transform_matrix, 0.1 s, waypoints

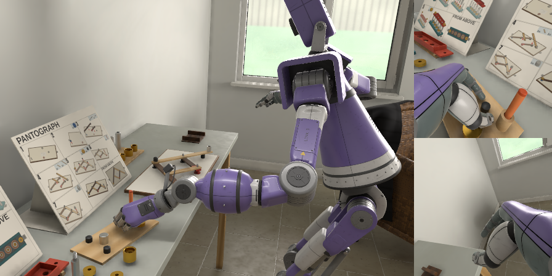R 395 -483 1001, 79 21 -58, 25 -97 0, 19, tips 15 23 124, 15 71 126, 7 44 74, -10 40 66. L 484 527 845, 62 -33 -71, -47 -88 0, 17, tips 15 -24 124, 15 -69 125, 6 -43 74, -10 -41 66. Base. Camera -103 1367 1422, 36 -88 -30, -92 -39 4
right matrix: 0.559 0.250 0.790 0.395 0.141 -0.968 0.206 -0.483 0.817 -0.004 -0.577 1.001; gripper: 0.019; thumb: 0.015 0.023 0.124; index: 0.015 0.071 0.126; middle: 0.007 0.044 0.074; ring: -0.010 0.040 0.066
left matrix: 0.631 -0.466 0.620 0.484 -0.332 -0.885 -0.327 0.527 0.701 0.000 -0.713 0.845; gripper: 0.017; thumb: 0.015 -0.024 0.124; index: 0.015 -0.069 0.125; middle: 0.006 -0.043 0.074; ring: -0.010 -0.041 0.066
base: 0.000 0.000 0.000

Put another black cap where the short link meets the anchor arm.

right matrix: 0.559 0.250 0.790 0.394 0.141 -0.968 0.206 -0.483 0.817 -0.004 -0.577 1.000; gripper: 0.018; index: 0.015 0.071 0.125; middle: 0.007 0.043 0.073
left matrix: 0.625 -0.465 0.627 0.487 -0.327 -0.885 -0.331 0.526 0.709 0.002 -0.705 0.842; gripper: 0.018; thumb: 0.016 -0.024 0.124; index: 0.015 -0.070 0.126; ring: -0.010 -0.040 0.065
